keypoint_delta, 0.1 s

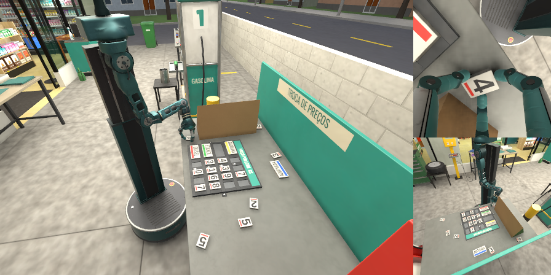R -141 810 1077, 0 100 0, -50 0 87, 47, tips 0 -32 153, 27 16 153, -27 16 153. Base. Camera 819, -1 60 80, 100 2 0

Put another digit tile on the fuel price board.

R500500500492500514508500486t500506498i493496497m506497497
